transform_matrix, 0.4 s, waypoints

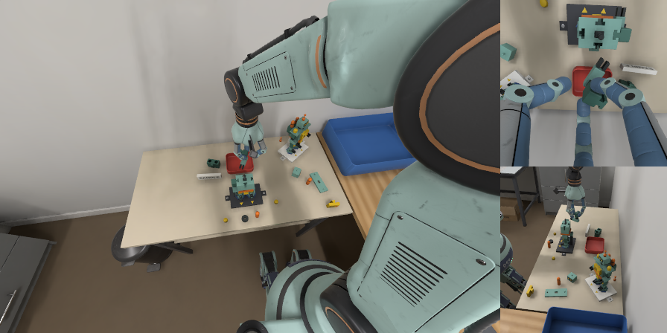R 386 191 241, 1 -1 -100, 39 92 0, 26, tips 0 -25 147, 16 9 151, -16 9 150. Base. Camera 43 206 705, 53 -3 -85, -6 -100 0
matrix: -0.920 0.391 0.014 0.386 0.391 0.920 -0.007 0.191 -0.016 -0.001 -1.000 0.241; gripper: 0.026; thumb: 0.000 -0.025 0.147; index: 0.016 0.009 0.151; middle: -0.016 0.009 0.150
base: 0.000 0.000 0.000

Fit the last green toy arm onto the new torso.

matrix: -0.998 -0.060 0.004 0.333 -0.060 0.998 -0.013 0.152 -0.003 -0.013 -1.000 0.235; gripper: 0.011; thumb: 0.000 -0.025 0.146; index: 0.011 0.008 0.149; middle: -0.011 0.009 0.149
